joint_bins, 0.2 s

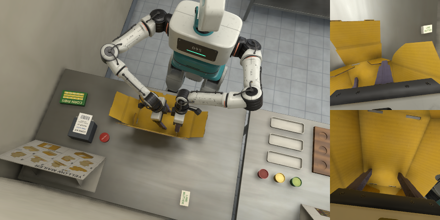R joints 91 32 -109 102 96 -56 -31, 422 -45 858, -4 31 -95, -99 -13 0, 96. L joints 108 15 -113 103 84 -71 8, 479 40 940, 32 5 -95, 94 14 33, 0. Torso joints 375. Base. Camera 872 119 2272, -33 -13 -93, -37 93 0

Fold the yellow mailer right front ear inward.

128 128 128 128 128 128 128 192 127 127 128 139 123 127 141 0 128 128 128 128
